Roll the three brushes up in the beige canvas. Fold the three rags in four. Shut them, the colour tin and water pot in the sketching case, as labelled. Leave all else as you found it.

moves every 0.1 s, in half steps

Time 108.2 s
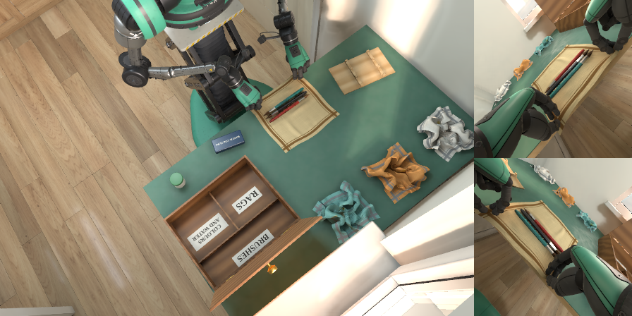C569 R472847430499600500578501437000t516542623i524555625m506553624r490543556l478542551e368804448 L513847460506599492464510593004t515462623i524443625m506443625r490460565l479461559e500785570

Li499503499r500500497l501500497
Lt500502502i500501501m500500501r500500501l500500501
Lt499504501i501498501m500498501
Lt499505502i501499501m500499502
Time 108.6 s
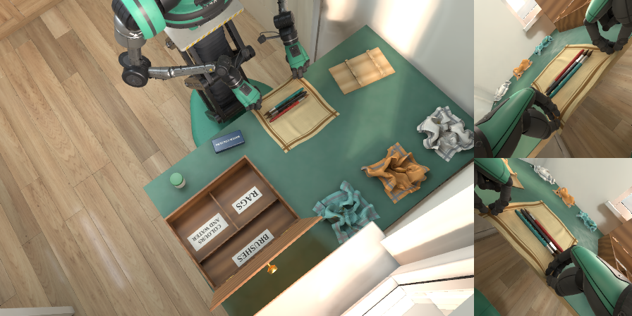C569 R472847430500600500578501437000t516542623i524555625m506553624r490543556l478542551e368804448 L513847460506599492465510593003t515462624i523444625m506444625r491460565l479461559e500785570

Lt500496500i500505500m500504500
Lt500497500i500505500
Lt500495500i500506500m500505500
Lt500496500i500506499m500505500
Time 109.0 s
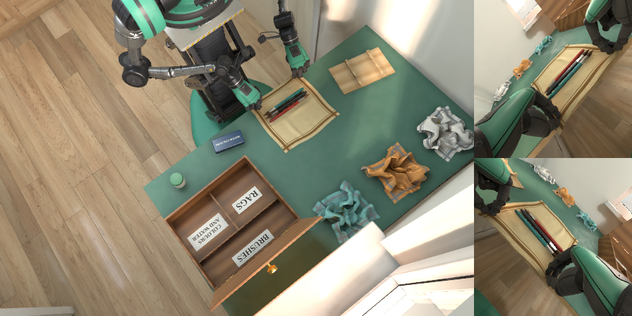C569 R472847430500600500578501437000t516542623i524555625m506553624r490543556l478542551e368804448 L513847460506599492465510593000t515459624i524448626m506448625r490459566l479461559e500785570

Lm500505500
Lt500495500m500505500
Lt500494500
Lm500502499
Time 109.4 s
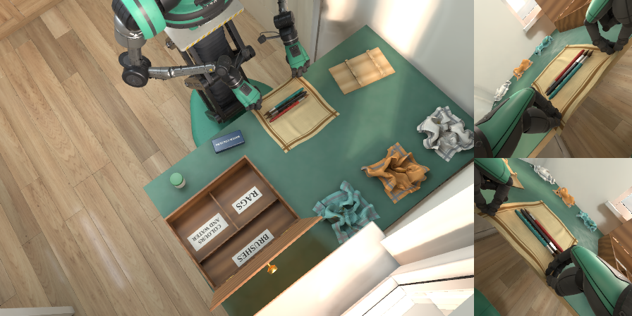C569 R472847430500600500578501437000t516542623i524555625m506553624r490543556l478542551e368804448 L513847460506599491465510593000t515459626i524451625m507451627r490459566l479461559e500785570

Lt500493497i499505498m499505497
L500500500t501489496i498506498m499506497r500500498l500500499
L503492497t501493497i499503499m499503498
L505484493t500495499i499501500m500500499r499500500
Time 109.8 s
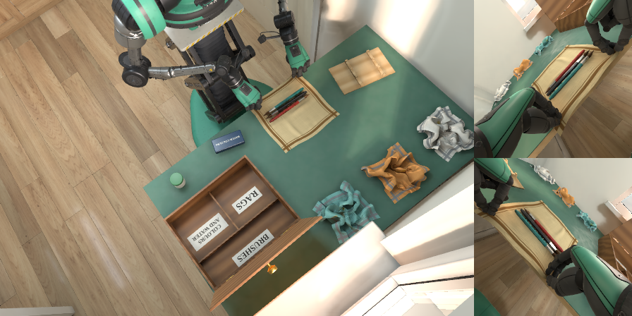C569 R472847430500600500578501437000t516542623i524555625m506553624r490543556l478542551e368804448 L513847460506599492464510593000t515458625i525451625m506452626r491459564l478461559e501785570

L503484497499500498500t500504499i500493501m500493499l500500501
L500492503497500497500t500501499i500496500m500498499r500500502
L497498505495500497500t500505499i500495500m500494500
L495500504493500495500t500500499i499499499m500499500
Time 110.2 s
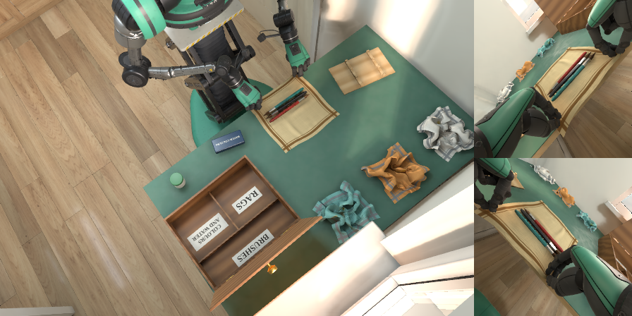C569 R472847430500600500578501437000t516542623i524555625m506553624r490543556l478542551e368804448 L514845460508599489465513593000t515461624i524450626m506446625r490459566l478461559e500785571

L494500505495500497500t500505500i501491500m500493500
L495500504495500497500t501500500i501493501m500499500
L497500505495500497500t500506500i500495498m500494500
L497500505495500497500t500501500i500497499m500499500
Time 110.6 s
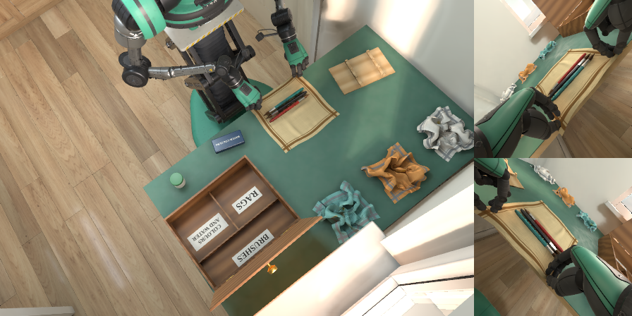C569 R472847430499600500578501437000t516542623i524555625m506553624r490543556l478542551e368804448 L513845460510598485465518592006t515464624i523445625m506442625r490459566l478461559e497784573

L497500505496500495500t500507500i500492500m500494500
L497500505495500494500t500502500i500495501m500499500
L497500505493500495500t500507500i500492500m500493500
L497502505493500495500t500510500i500490500m500490500
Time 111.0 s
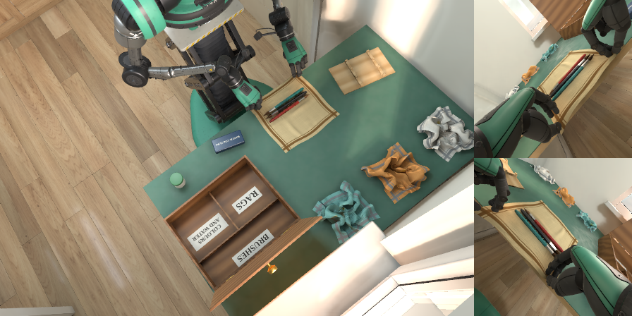C569 R472847430500600500578501437000t516542623i524555625m506553624r490543556l478542551e368804448 L512845461513597482466522591015t515468624i524438625m506438625r490459566l478461559e493783575

L495508504489500493500t500515500i500485500m500484500
L495514504483500488500t500514500i500486500m500487500
L497518505480500485500t500509500
L497518505479500484500
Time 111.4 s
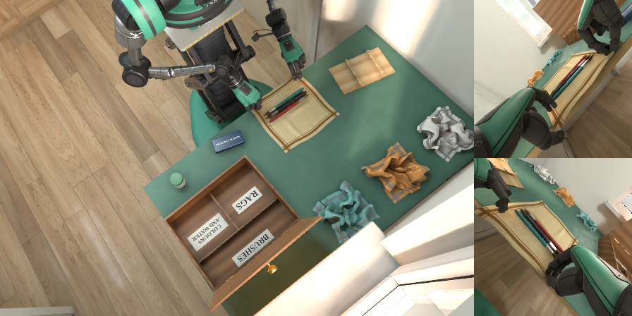C569 R472847430499600500578501437000t516542623i524555625m506553624r490543556l478542551e368804448 L512847462520594472467534588047t515484624i524422625m506422625r490459566l478461559e481783576

L495520504479500484500i500499500m500499500
L495520504480500485500
L502514499488500489500
L506504492
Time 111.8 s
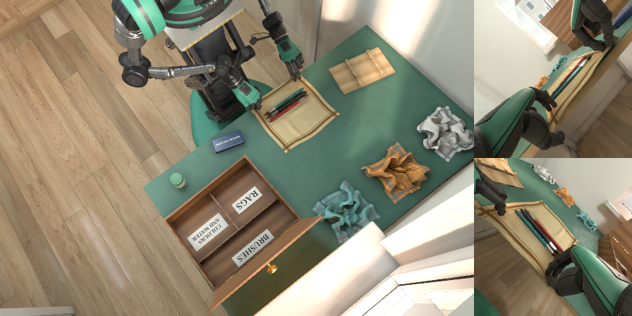C569 R472847430500600500578500437000t516542623i524555625m506553624r490543556l478542551e368804448 L512850461530586460472548583049t515485624i524421625m506421625r490459566l478461559e464785573

L511500485
L511500485
L511498485
L510498487
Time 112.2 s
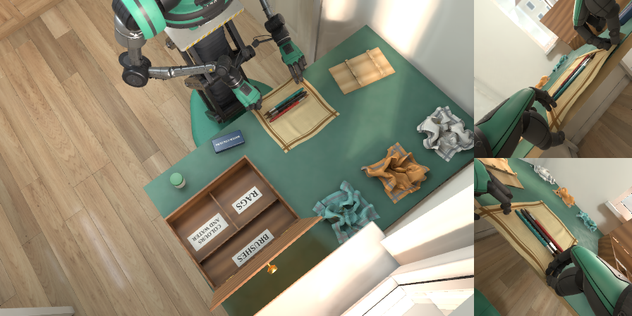C569 R472847430499600500578501437000t516542623i524555625m506553624r490543556l478542551e368804448 L514850458530587460472548583049t515485624i524421625m506421625r490459566l478461559e467787571

hold
L502500496
hold
hold
L502496499505500506500t500498500i500502500m500502500
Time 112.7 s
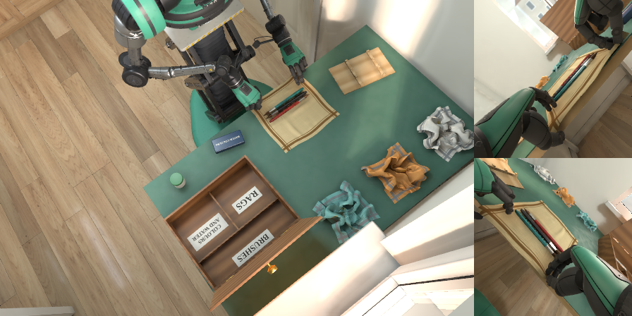C569 R472847430500600500578501437000t516542623i524555625m506553624r490543556l478542551e368804448 L515850457530587460472548583049t515485624i524421625m506421625r490459566l478461559e468788571

L503492497512500511500t500496500l501500500
L503490497516500513500t501491499i500504500m500504499r500500497l501500498
L503492497517500512500t500496500i500504500m500504500r500501500l501500500
L502492499519500513500t500497500i500505500m500504500e581490503
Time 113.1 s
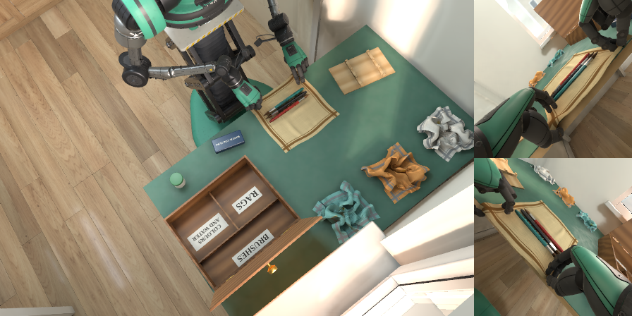C569 R472847430499600500578501437000t516542623i524555625m506553624r490543556l478542551e368804448 L515849457522593470468536588038t515479624i524425625m506426625r490460565l479461559e482787573

L502492499519500513500t500498500i500502500m500501500r500500501e580490499
L502492499516500513500t500499500i500501500m500501500
L502494499515500511500
L502494499515500511500t500495500i500503500m500503500r500500499l500500499
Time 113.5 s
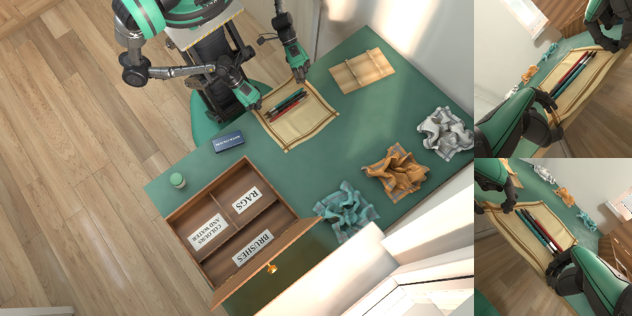C569 R472847430499600500578501437000t516542623i524555625m506553624r490543556l478542551e368804448 L515848458514597480466524591036t515478624i524427625m506427625r490460566l479461559e495785572

L502494499517500512500t500496500i500504500m500504500r500500501l500500501
L500494497516500513500i500504500m500504500
L502496499515500511500t500498500i500504500m500504500r500500501l500500501
Li500501500m500501500
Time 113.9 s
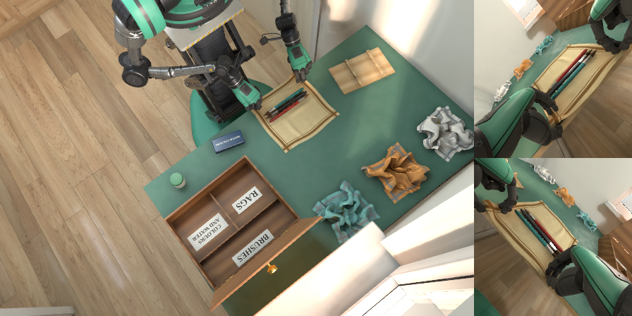C569 R472847430500600500578501437000t516542623i524555625m506553624r490543556l478542551e368804448 L515847458506599491464510593028t515474624i524431625m506432625r490460567l479461560e504785569

L500498500504500502500t500493499i500503500m500502500r500500497l500500498
Lt499500500i500501500m500500501r500500499l500500499
Lt500496499i500503499m500502499l500500499
Lt500502500i500501500m500501500l500500501
hold
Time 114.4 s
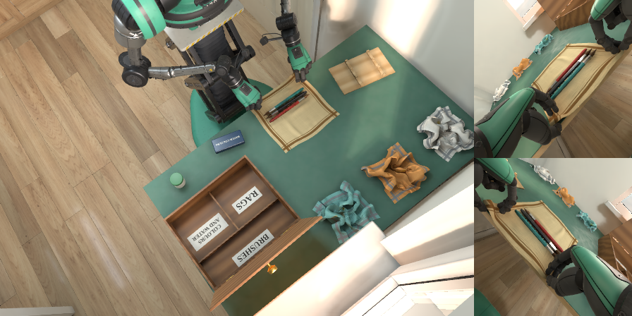C569 R472847430500600500578501437000t516542623i524555625m506553624r490543556l478542551e368804448 L515847458505600493464508593022t515471624i524435625m506434625r490460565l479461559e505785568

L502500499501500502500t500501500i500499500
L502498499503500503500t500495499i500501499m500502499r500500499l500500499
L502498499505500503500t500499500i500503500m500503500r500500501l501500500
L500498497505500503500t500498501m500504501
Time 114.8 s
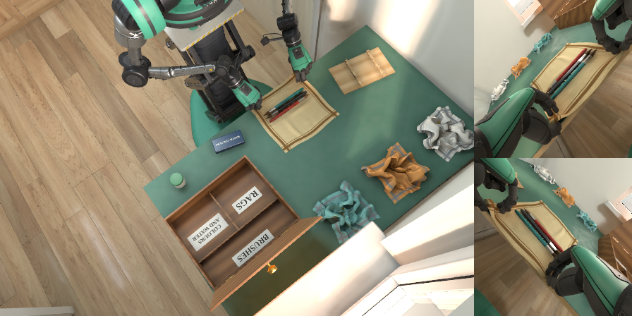C569 R472847430500600500578501437000t516542623i524555625m506553624r490543556l478542551e368804448 L515847458504600496464505593018t515469623i524436625m506436625r491460566l479461559e506785567

L502500496505500503500t500499501m500503501l500500501
L502500499504500505500i500504500m500504500
L502498499505500503500t500496500i500504500m500504500
L503498497505500503500t500498500i500502500m500501500
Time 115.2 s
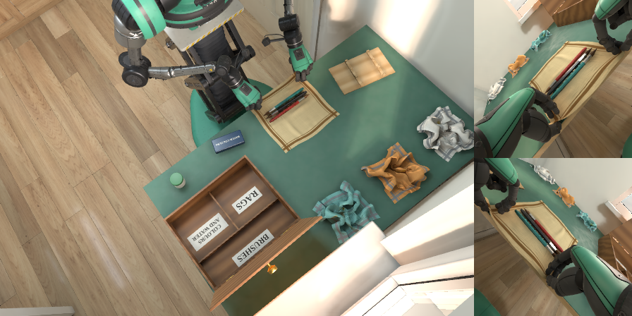C569 R472847430500600500578501437000t516542623i524555625m506553624r490543556l478542551e368804448 L515847458501600498464502593013t515468624i524440625m506440625r491460566l479461560e508786565

Lt500496499m500502499r500500499l500500499
L500500500t500498500i500501500m500501500r499500500
Lt500497499m500502499r500500499
Lt500502500i500500501m500500501r499500500
Lt499497500i500504500m500504500l501500500
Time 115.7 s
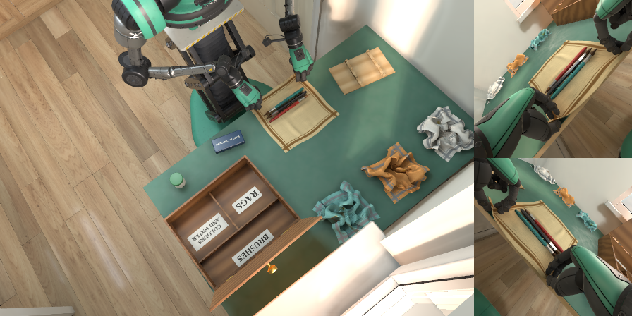C569 R472847430500600500578501437000t516542623i524555625m506553624r490543556l478542551e368804448 L515847458500600500464500593009t515465624i524440626m506441625r490460566l478461559e509786565

Li500505500
Lt500497501i500506500m500505500
Lt500497500i500505500m500505500r501500500
Lt500496500i500506500m500505500
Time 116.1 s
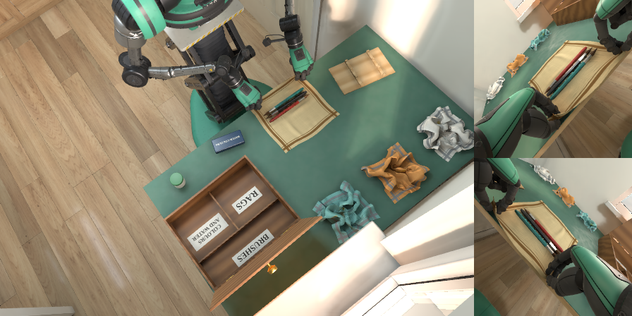C569 R472847430500600500578501437000t516542623i524555625m506553624r490543556l478542551e368804448 L515847458500600500464500593000t515461624i524447626m506447625r490460566l479461559e509786565

Lt500495500i500506499m500505500
Li500506499m500505500
Lt500494499m500505499
Lt500495499i499503499m500503498
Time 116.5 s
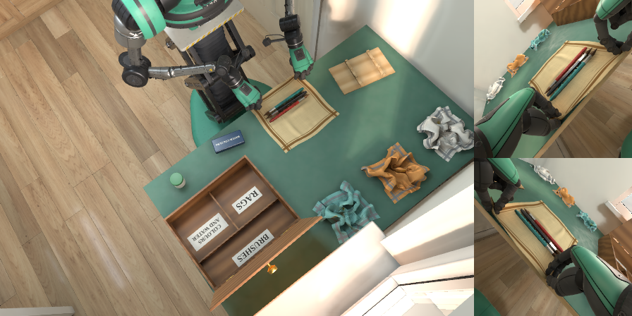C569 R472847430500600500578501437000t516542623i524555625m506553624r490543556l478542551e368804448 L515847457500600500464500593000t515462626i525451625m507449627r491460566l479461559e509786565

Lt501489497i498504499m499505497r499500499l500500499
Lt501486496i498505498m499507496r500500497l500500497
hold
R500496500 L502496499501500502500t501486495i498507497m499508496r500500497
R502486496504500502500 L503488497504500505500t501485495r500500497l501499498
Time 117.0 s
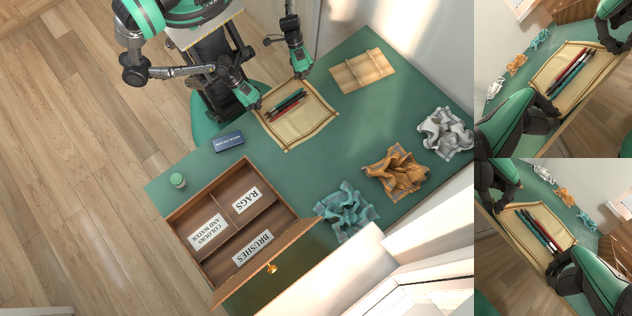C569 R472846430499600500578501437000t516542623i524555625m506553624r490543556l478542551e368804448 L515846457500600501464499593000t515460625i525451625m506449626r490460562l479461556e509786565

R506478492507500505500 L505480493507500505500m499509496l501499498
R510474487508500506500 L506476492508500506500r500500497l501499498
R511474485508500506500 L507478489508500506500r500500497l500500498
R510478484508500506500 L508478488508500506500l500500498
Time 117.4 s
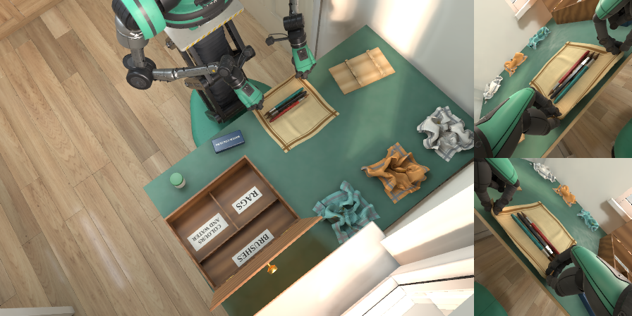C569 R473842428496600506578507437000t516542623i524555625m506553624r490543556l478542551e372805446 L516843456496600505464494593000t515460625i525451625m505450627r491460560l479460554e513786561

R512480483508500506500e529504478 L510480487509500505500r500499498l500500498
R513482481509500505500 L513482484509500505500
R515482480509500505500 L513484481509500508500r499499498l500499499
R515486477508500506500 L513486481509500508500r499499499l500499499
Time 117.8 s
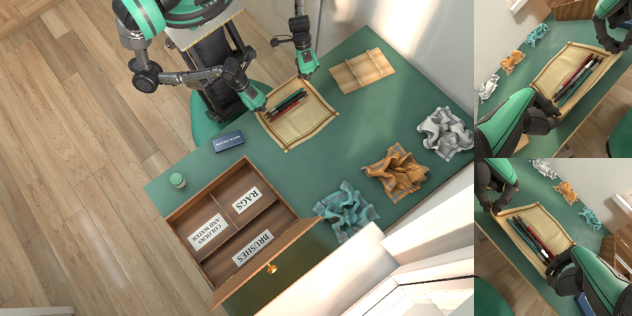C569 R476838424492599512577514438000t516542623i524555625m506553624r490543556l478542551e378806442 L518839453492599512465486593000t515460625i525451625m505450627r490459557l479459552e517788555

R516488476508500506500 L513488481508500506500
R516490476508500506500 L515490480508500506500r500498499l500499499
R516492476508500506500 L515492480508500506500
R516494476508500506500 L516494479508500506500
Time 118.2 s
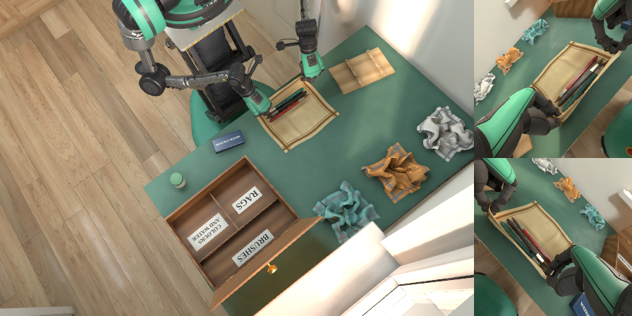C569 R479836420487598517576521439000t516542623i524555625m506553624r490543556l478542551e385806439 L521837449487598518466479592000t515460625i525451625m505450627r490458556l478458551e519790548

R513496478507500505500 L512496480507500505500
R508498488
hold
L500498500
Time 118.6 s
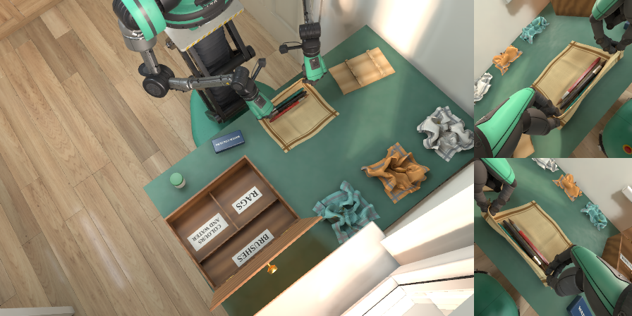C569 R481836417485597521576525440000t516542623i524555625m506553624r490543556l478542551e389805437 L523837447485597521466475591000t515460625i525451625m505450627r490457556l478458551e520791544

hold
hold
hold
hold
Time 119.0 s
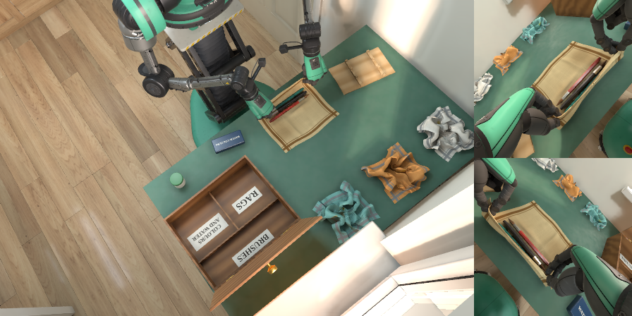C569 R481836417485597520576524440000t516542623i524555625m506553624r490543556l478542551e389805437 L523836447485597521466475591000t515460625i525451625m505450627r490457556l478458551e520791544

hold
hold
hold
hold
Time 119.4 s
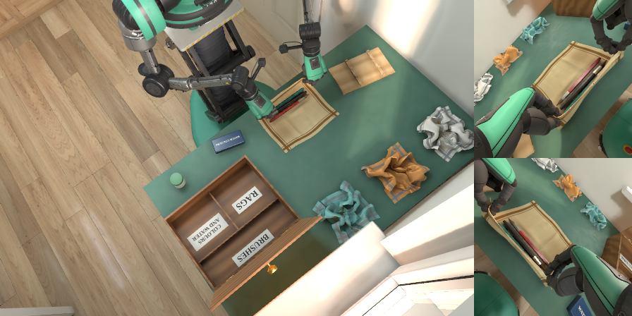C569 R481836417485597520576524440000t516542623i524555625m506553624r490543556l478542551e389805437 L523836447485597521466475591000t515460625i525451625m505450627r490457556l478458551e520791544

hold
hold
hold
hold
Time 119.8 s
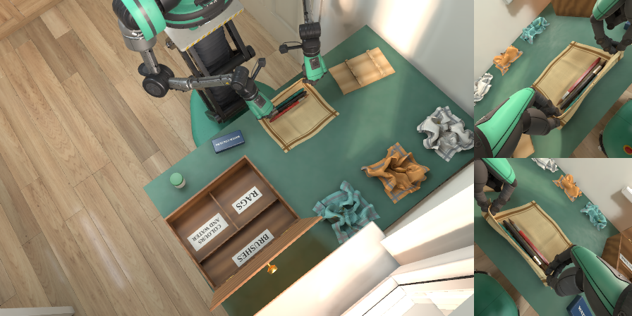C569 R481836417485597520576524440000t516542623i524555625m506553624r490543556l478542551e389805437 L523836447485597521466475591000t515460625i525451625m505450627r490457556l478458551e520791544

R508500491505500503500e514494486 L506502492505500503500
R515502480511500507500e527490470 L514502483509500508500
R519504473512500508500e533486465 L518504477512498508500
R519508473512500508500e531486466 L518506477512500508500
